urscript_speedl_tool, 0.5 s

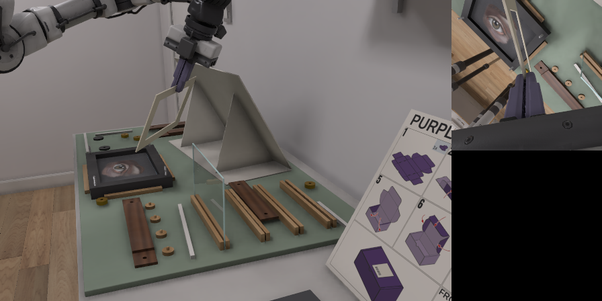R -114 190 1026, -41 90 13, 86 43 -28, 1. Base. Camera 456, -1 32 95, 100 4 0

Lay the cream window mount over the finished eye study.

speedl(in_tool([0.000, 0.000, 0.000, 0.00, 0.00, 0.00]), a=5)
rq_move(254)
set_base([-0.105, -0.077, 0.383])
